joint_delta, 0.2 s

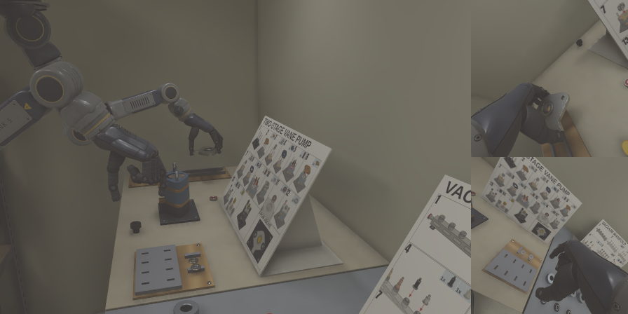R joints 1 -11 18 133 14 -87 -14, 352 -255 1052, -1 0 -100, 100 0 -1, 47, tips 15 5 125, 15 89 125, 6 43 74, -10 40 66, -22 39 60. L joints 22 23 -1 79 11 -66 -24, 562 346 964, 1 7 -100, -100 2 -1, 81, tips 16 -3 125, 21 -99 126, 4 -98 125, -12 -94 122, -28 -96 107. Torso joints 752. Base. Camera 383 -959 1308, 21 94 -27, 97 -22 -2

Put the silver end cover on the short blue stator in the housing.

R500499500500501501500501t500500500i500501500m500500500r500500499l500500500 L456442482600462465573485t502454492i499527502m500517499r500500500l500500501 B500500500
